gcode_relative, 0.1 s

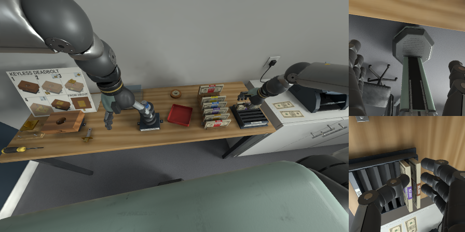R 519 -525 135, 38 -4 -93, 92 -5 38, 16, tips 0 -5 143, 23 29 147, 0 29 147, -23 30 148. L 396 107 313, 0 0 -100, 0 -100 0, 126, tips 0 76 145, 23 -74 147, 0 -74 147, -23 -74 147. Base. Camera 125 -15 677, 57 -10 -82, -18 -98 0

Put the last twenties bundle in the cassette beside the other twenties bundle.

T1 G91 G1 X-0.4 Y23.9 Z4.4 A0.3 B0.6 C-0.1 S16.9
